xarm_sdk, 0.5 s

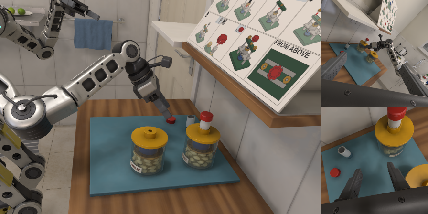R 597 -352 151, 59 -16 -79, -25 -97 0, 52. L 398 124 351, 44 -89 -11, -79 -44 42, 110. Base. Camera 327 -1006 516, 32 83 -45, 95 -31 10
right.set_servo_cartesian([596.9, -351.7, 150.6, 180.0, -37.7, -14.7])
right.set_gripper_position(403)
left.set_servo_cartesian([397.7, 124.4, 351.4, 104.2, -64.0, 13.4])
left.set_gripper_position(850)
base.move(0.0, 0.0, 0.0)

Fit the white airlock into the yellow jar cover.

right.set_servo_cartesian([673.9, -283.1, 114.0, 180.2, -39.1, -5.7])
left.set_servo_cartesian([397.8, 124.5, 351.3, 104.1, -64.0, 13.4])
base.move(-0.1, 0.0, 0.0)
